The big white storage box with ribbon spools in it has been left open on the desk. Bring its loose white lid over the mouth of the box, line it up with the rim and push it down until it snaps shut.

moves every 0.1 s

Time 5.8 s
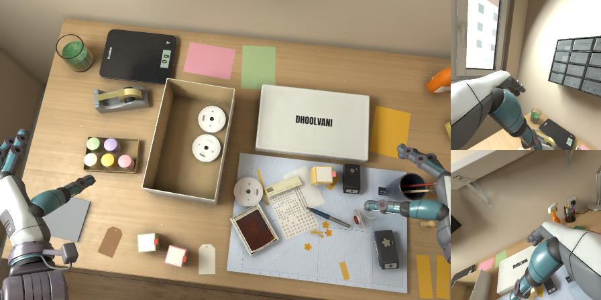C577 R583684276433558547560504580119t521486652i530630654m506630655e682727188 L417666282520562576578537449119t521513652i530370654m506370654e379733174

hold
R497499502502501499500t500503501i500497501m500496500 L505500501499500499500t500499500
R493497505504503497500t500504501i500495501m500495500 L512499502497501497500t500495501i500503501m500502500
R488494509508505493500t500505501m500495500 L523499505494502494500t500499500i500501500
R484492514510506490500t500504501i500495500m500495500 L533498507492502492500t500499500i500502500m500502500
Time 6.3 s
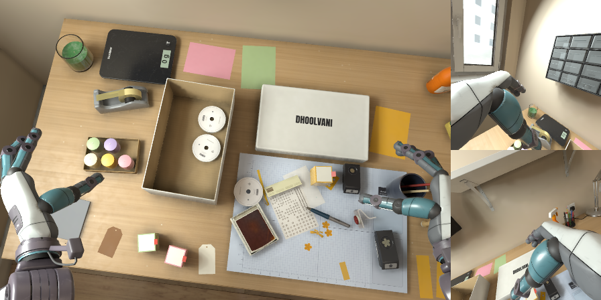C577 R580682278439558554564494577113t521491653i530624655m506625654e679727193 L424666283525565572579529446118t521511652i530373654m506372654e377728176

R480491517513507488500t500505500i500496500m500495500 L541499509490502490500t500501500
R478490518514508486500t500507501i500496501m500498500 L547499510489503489500m500501500
R480491516513507487500t500501500i500499500m500498500 L544499509489503490500e481431513
R486493512509504490500t500503500i500498500m500498500 L532499506492502493500e486443506
R492496508505502493500t500509501i500494500m500496500 L521499504495501495500e491458501
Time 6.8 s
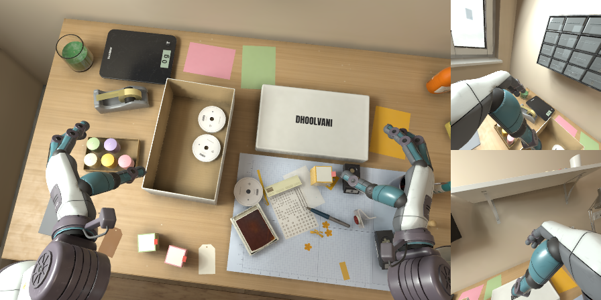C577 R572678287458557571567467566102t522497654i530619655m506620654e668725209 L444666286537571560580508441118t522511653i530373654m506372654e369698184

R495498506503502495500t500499500i500502500m500499500 L518500504496502496500i500500501e494467500
R494498506503501495500t500496499i500503499m500501500 L516501505496502496500e495467499
R494498507504501495500 L516501505497501496500e500482508
R494498507504501494500 L517500504497500496500
R494498507504502494500 L518501505496501496500
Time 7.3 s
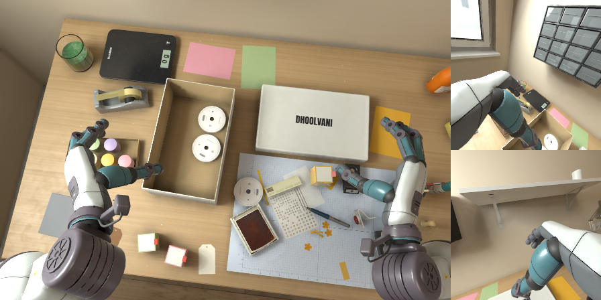C577 R570677290466556575565456562104t521496653i530621654m506620654e665723214 L453666288542572555580500439118t522511653i530373654m506373654e368687188

R493498510504501493500e495492509 L522503508495501495500
R492498513504501490500e497489510 L530504510494501495500
R492498515504500488500 L537504511493501495500
R492498516505500486500 L542504513493501495500
R492499520504497482500 L550508517492500494500e543512562
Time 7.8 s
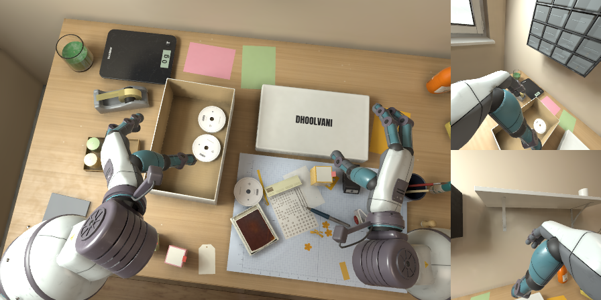C577 R566676297478556580555440558105t521495653i530621654m506620654e663718219 L470668293549574546578486439118t522511653i530373654m506372654e382698214

R494501524503495479500 L559511522491500493500e540496557
R499504527501491477500e518476494 L564515526490499494500e533478548
R503509526499486476500e527474485 L562518526491497496500e527466539
R509511524497481476500e535471475 L560521526493496497500e526463534
R514516523495477476500e539471469 L555525527495495498500e526464530
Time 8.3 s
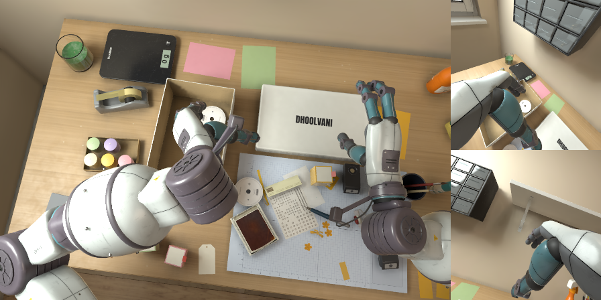C577 R567680310488565575513426566105t521495653i530621654m506620654e672706216 L501677305553576536579471446118t522511653i530373654m506373654e399688238

R518520521493474478500e540468464 L549527528497494500500e526466527
R520524519493472479500e537466464 L542529527498493501500e530477526
R522524515493470482500 L536529525499493502500e534492526
R522525513494470484500 L531530522500494502500
R520521510495475488500 L523526518500495502500
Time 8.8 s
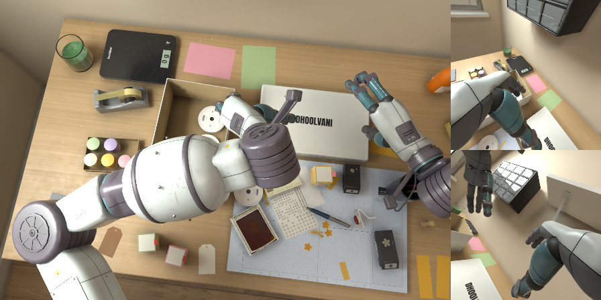C577 R577693318481578560455439565105t521495653i530621654m506620654e688689200 L521691317547579539585472456118t522511653i530373654m506373654e415679251

R515518507496479491500 L516522513500495502500
R512515505497482493500 L512518511501496502500
R513515504498483493500 L511517509501496501500
R513516504498484494500 L510517509501496501500
R511516505498485494500 L508518508500496501500e511504506
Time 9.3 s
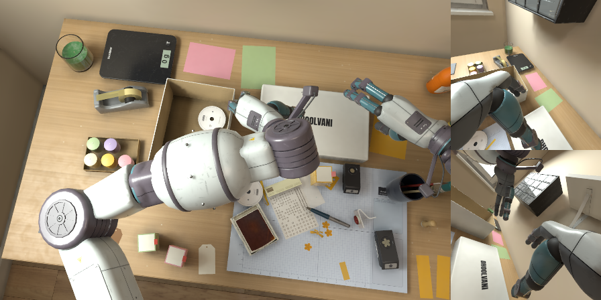C577 R583701320476583550430449550105t521495653i530621654m506620654e691676196 L527701322542580543589474462118t522511653i530373654m506373654e425684257

R510516505499485494500 L508517508500497502500
R510518504499483492500e493525510 L508518509501496501500
R512522504500479491500e490540512 L509523509501495501500
R514529504501476490500e486539516 L510530510500495501500
R514533505502475490500 L509533511500495501500
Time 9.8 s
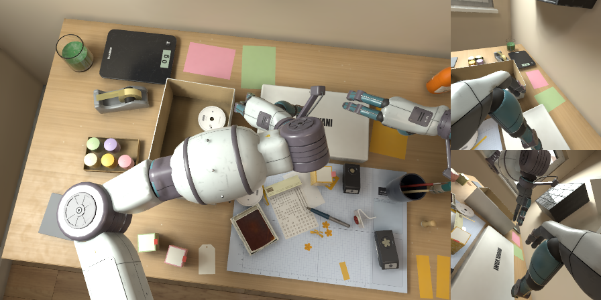C577 R589713322473587542411461523105t521495653i530621654m506620654e687688201 L531712327536581546592476469118t522511653i530373654m506373654e431687260

R513535504503475490500 L507535510500495501500
R509536502502481493500 L504536506500496501500e510516502
R507536501500489497500 L503535504501497501500e506514500
R505530501499496499500 L503529502
R503522500 L502521501501500501500
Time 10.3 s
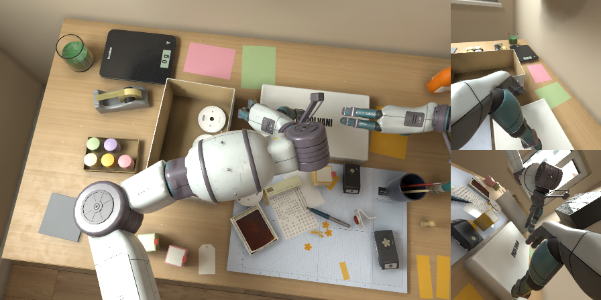C577 R593729323470588537406467500105t521495653i530621654m506620654e682698206 L533729330533581548594478474118t522511653i530373654m506373654e436695260

R501512500499500499500 L500512500
hold
hold
R500500500500500500500 L499500500
hold
R500501500
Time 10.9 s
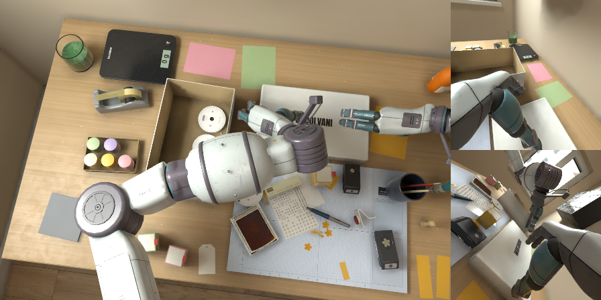C577 R593731323470588536405468500105t521495653i530621654m506620654e682699206 L533731330533581549594478473118t522511653i530373654m506373654e436697260

hold
R500504500 L500503500
R500508500 L501509500
R500515500e500503499 L501515500
R501519500 L500520500
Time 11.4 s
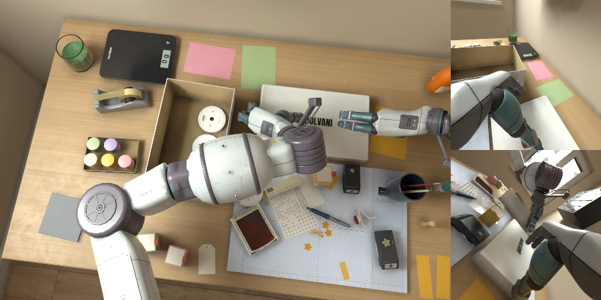C577 R593736323470588536405468500105t521495653i530621654m506620654e681700206 L533735330533581548594478473118t522511653i530373654m506373654e436699260

R501521500500501500500 L500521500e498507498
R500521499 L500522500
R498517500 L502517500
R496513500 L504514499500501500500
R493507501 L507507499
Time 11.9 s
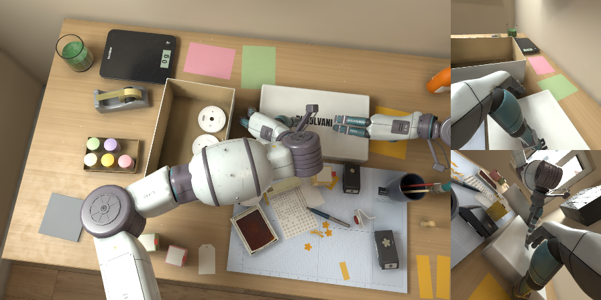C577 R592744323470588537405468501105t521495653i530621654m506620654e681704206 L534744330533581548594478473118t522511653i530373654m506373654e436703259

R491503501 L508503498
R491500501 L509500499
R492500501 L508500499
R495500501 L506500499
hold
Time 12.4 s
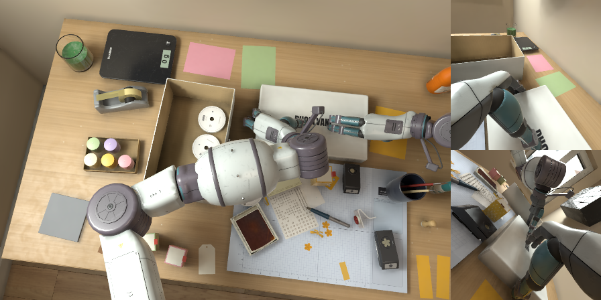C577 R589745324471588536405468501107t521493653i530621654m506620654e679705207 L538744329533581548594478473119t522511653i530372654m506372654e439704260

L501500500
Rt500503501
R499500500t500504501
Li500502501
Rt500505501 Lm500502500
R499499500 L501499500i500503501
R498495500t501506501e501495501 L501495500e501495501
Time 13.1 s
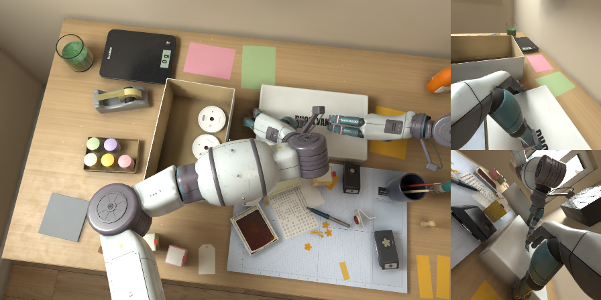C577 R589744323471588536405468501107t521493653i530621654m506620654e679705207 L538744330533581548594478473119t522511653i530372654m506372654e439704260

R498488500e501492502 L502488500e501492502
R499478500e502489502 L501478500i500503501m500502501e501488503
R499470500t500507501e502487502 L501470499e501486504
R498461500t500507502e502483504 L500461499e501482505
R496454499e502480504 L499454499e500478505
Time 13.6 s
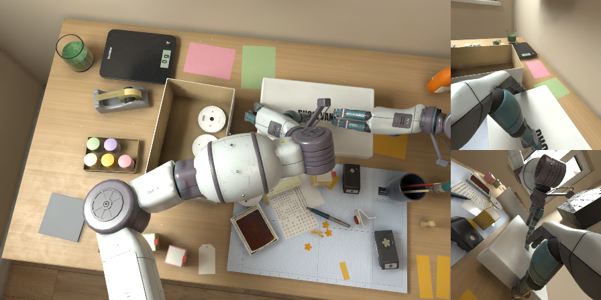C577 R589731324471588537405468501106t522494653i530621654m506620654e680699208 L538730329533581549594479473119t522511653i530372654m506372655e439698261

R492449497500501500500t500507502e502478504 L495448500500501500500e497475503
R487447494500503500500t499508501e503475502 L490446501500504500500e490473500
R477451487500509500500e507473497 L483450504500509499500i500504501e478475494
R469458481500514501500e510471493 L477459507500514499500e467479488
R463468477500517501500t500508501 L473468510500518499500m500503500e461484483
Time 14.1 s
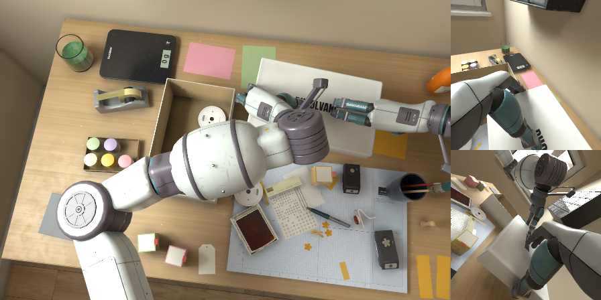C577 R579708318477588540406468515106t521495653i530621654m506620654e683686208 L530707331539581544589479460119t522511653i530372654m506372655e432686260

R462476477500519500500 L473477511500520500500e460489480
R461484477500519500500 L475484511500520500500e462493479
R460487478501518501500e495486507 L477488510499519499500m500503500
R458491478501518501500e490502514 L477491509499519499500
R456492479501519501500e482506523 L477492509500520499500
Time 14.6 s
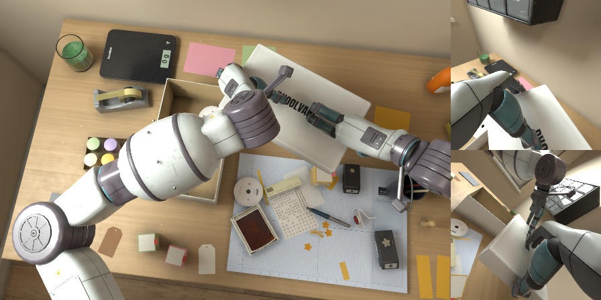C577 R561701308491589545416469545105t521496653i530621654m506620654e683676209 L518700336551582528571478433118t522511653i530372654m506372654e414681250

R453494480501519501500 L476495509500520499500
R451494481501519500500 L476495508500520499500
R450495482501520500500 L477497507500520499500
R450496483501520500500e449498547 L478498506500520499500i500504501
R448498484501520500500e443493548 L479499505500520499500
